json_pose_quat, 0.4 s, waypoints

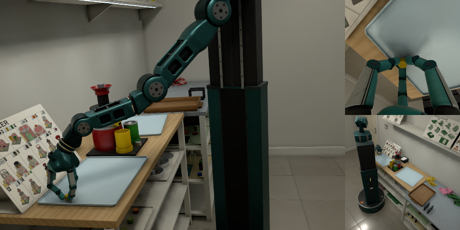R 555 -346 806, 9 2 -100, -70 72 -5, 14, tips 0 -15 151, 14 8 152, -13 8 151. Base. Camera 1205 510 1320, -81 -52 -26, -51 85 -9
{"arm": {"position": [0.555, -0.346, 0.806], "rotation": [0.048, -0.377, 0.925, -0.007], "gripper": 0.014, "thumb": [0.000, -0.015, 0.151], "index": [0.014, 0.008, 0.152], "middle": [-0.013, 0.008, 0.151]}, "base": [0.000, 0.000, 0.000]}

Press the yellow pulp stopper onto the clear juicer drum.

{"arm": {"position": [0.522, -0.355, 0.848], "rotation": [0.050, -0.301, 0.952, -0.012], "gripper": 0.000, "thumb": [0.000, 0.006, 0.139], "index": [-0.013, -0.008, 0.132], "middle": [0.012, -0.007, 0.133]}}
